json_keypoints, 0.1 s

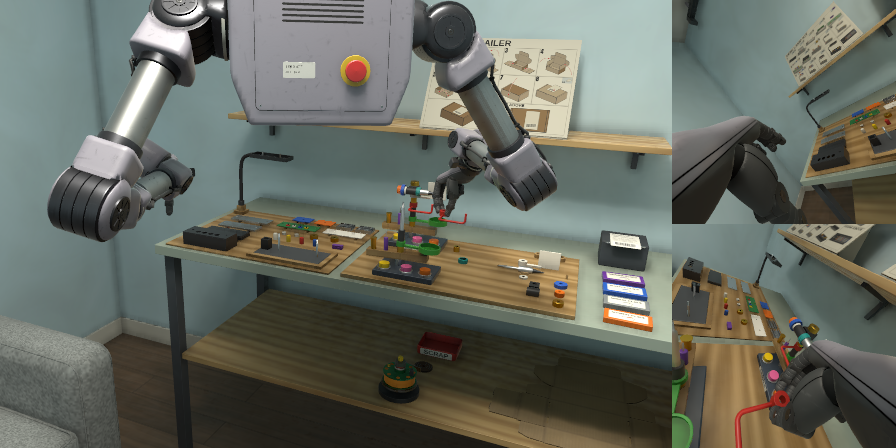R 467 -393 939, -4 9 -100, 95 32 -1, 17, tips 15 30 124, 22 62 125, 5 62 125, -12 43 56, -28 40 51. L 339 310 1030, 50 0 -86, -86 0 -50, 96, tips 15 12 123, 26 -105 124, 5 -106 125, -16 -106 122, -40 -102 103. Base. Camera -1011 89 1377, 95 -12 -30, -12 -99 2
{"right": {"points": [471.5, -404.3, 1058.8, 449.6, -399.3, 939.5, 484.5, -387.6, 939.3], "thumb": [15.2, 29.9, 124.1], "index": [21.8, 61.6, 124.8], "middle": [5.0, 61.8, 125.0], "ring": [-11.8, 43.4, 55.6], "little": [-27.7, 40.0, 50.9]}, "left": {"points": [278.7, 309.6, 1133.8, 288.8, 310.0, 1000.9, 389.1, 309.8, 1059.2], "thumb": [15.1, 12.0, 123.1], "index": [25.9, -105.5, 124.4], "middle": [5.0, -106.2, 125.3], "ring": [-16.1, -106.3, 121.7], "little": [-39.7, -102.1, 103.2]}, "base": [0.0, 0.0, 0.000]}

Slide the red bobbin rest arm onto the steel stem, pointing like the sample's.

{"right": {"points": [451.8, -361.5, 1088.0, 436.6, -353.5, 968.7, 457.3, -346.6, 968.5], "thumb": [16.0, 43.7, 120.3], "index": [20.8, 54.9, 122.6], "middle": [5.0, 54.4, 122.1], "ring": [-11.6, 43.5, 55.6], "little": [-27.5, 40.1, 50.9]}, "left": {"points": [278.7, 309.5, 1133.8, 288.9, 310.0, 1000.9, 389.2, 309.8, 1059.3], "thumb": [15.0, 12.0, 123.1], "little": [-39.7, -102.0, 103.2]}, "base": [0.2, 0.1, 0.000]}
